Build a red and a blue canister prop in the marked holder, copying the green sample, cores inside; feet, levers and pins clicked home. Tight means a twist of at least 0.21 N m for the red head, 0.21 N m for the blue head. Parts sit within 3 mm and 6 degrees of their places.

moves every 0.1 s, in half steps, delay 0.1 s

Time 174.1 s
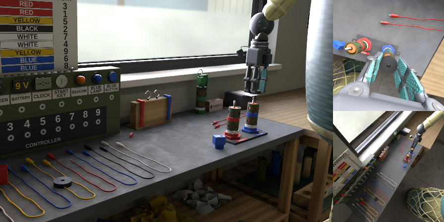C514 R586559595500600500573500569042e659408577

R499498498
hold
hold
R499508498e504512505
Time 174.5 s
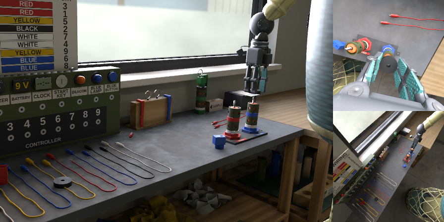C514 R586559595500600500573500569042e659407577

R498518497
R500520497
R500512500
R499508498
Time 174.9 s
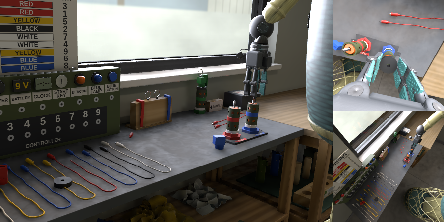C514 R586563595500600500572500569042e658410578

R499510498
hold
hold
R500502497
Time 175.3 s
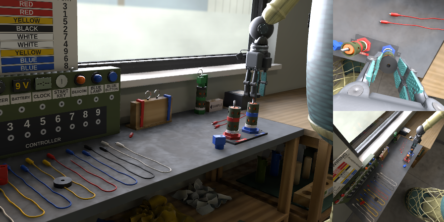C514 R586563595500600500572499569042e657410579

R500496497
R500494497
R502496496
R502500496
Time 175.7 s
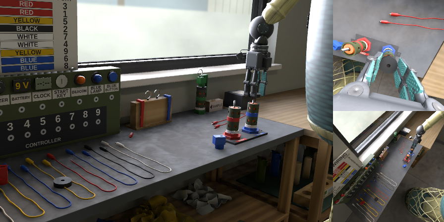C514 R586562595500600500573500569042e658409578

R499504498
R499506498
R499508498
Re505510503
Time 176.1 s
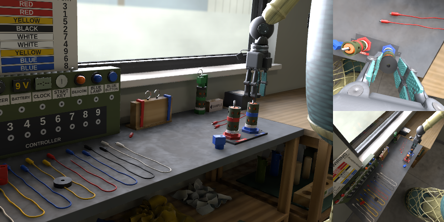C514 R586563594500600500572500569042e657409578

hold
hold
hold
R500502500
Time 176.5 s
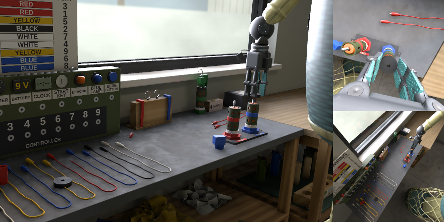C514 R586563594500600500573500569042e658410578

R500496500
R498494501
R497496502
R496500501
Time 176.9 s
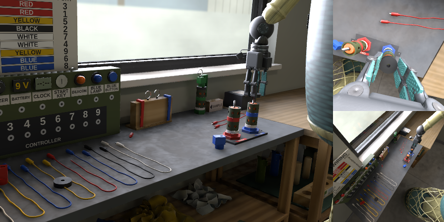C514 R586562595500600500573500569042e658410578

R497504500
R499506498
R499506498
R500508500
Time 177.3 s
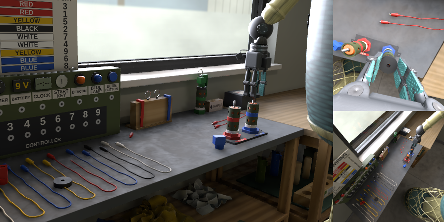C514 R586563595500600500573500569042e657410579

hold
hold
R500502500
R499496498
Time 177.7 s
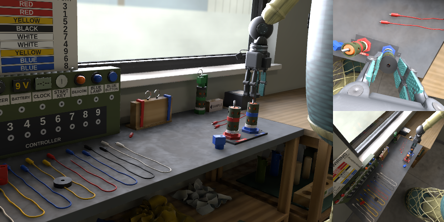C514 R586563595500600500573500569042e658410578

R499494496
R499496493
R499500496
R499504498
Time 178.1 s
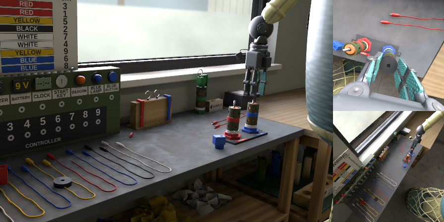C514 R586562594500600500573500569042e657409578

R500508500
R500508500
hold
hold
